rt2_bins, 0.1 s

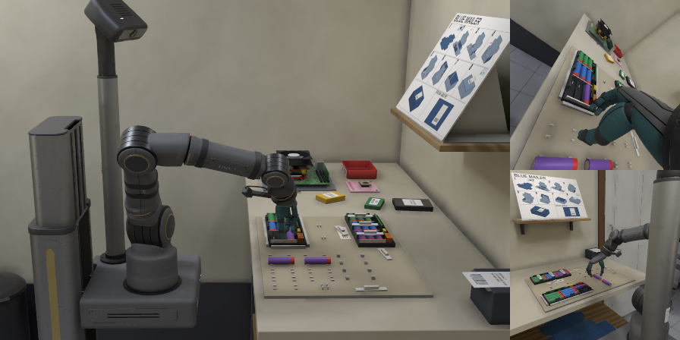R 402 -9 74, 2 0 -100, 43 90 1, 38, tips 13 14 105, 20 64 105, 5 65 105. Base. Camera 264 -1561 668, 3 96 -27, 100 -3 1

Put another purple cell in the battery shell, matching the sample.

0 128 118 125 129 129 148 133 128 128 128 128 128 128 128 128 128 128 128 128
